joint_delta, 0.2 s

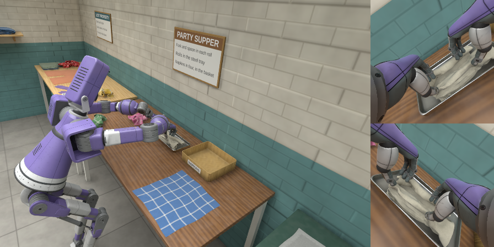R joints 126 25 -107 76 68 -40 52, 686 -35 66, 7 11 -99, 95 29 10, 32, tips 15 23 124, 21 70 126, 4 70 125, -13 71 122. L joints 104 31 -71 84 46 -63 49, 677 83 69, 8 -10 -99, -99 11 -10, 24, tips 15 -27 124, 21 -66 125, 4 -66 125, -13 -67 122. Torso joints 343. Base. Camera -147 -1227 937, 56 68 -46, 79 -61 7

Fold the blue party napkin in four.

R537526486548501460538499t500500500i500500500m500500500r500499500 L512521504533511464507499t500501500i500500500m500500500r500500500 T502 B500500500
